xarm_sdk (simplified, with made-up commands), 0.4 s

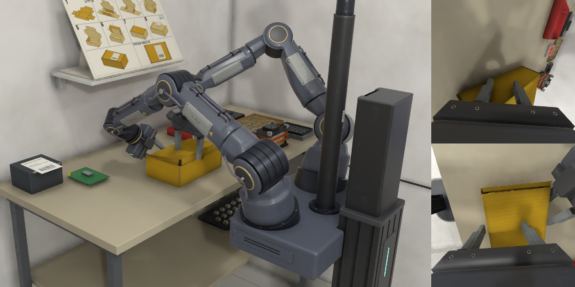R 480 4 955, 8 0 -100, 100 3 8, 80. L 602 18 910, -16 -70 -69, 2 -70 71, 44. Base. Camera -617 1252 1604, 58 -74 -35, -78 -62 2
right.set_servo_cartesian([480.3, 4.4, 954.9, 175.3, 0.2, 91.6])
right.set_gripper_position(616)
left.set_servo_cartesian([601.8, 17.5, 910.4, 134.3, 6.9, -5.8])
left.set_gripper_position(341)
base.move(0.0, 0.0, 0.0)

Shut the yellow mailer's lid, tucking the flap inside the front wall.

right.set_servo_cartesian([478.5, 4.0, 941.9, 179.9, 0.1, 91.6])
right.set_gripper_position(618)
left.set_servo_cartesian([613.5, 59.2, 938.4, 134.3, 7.1, -6.0])
base.move(0.0, -0.1, 0.0)
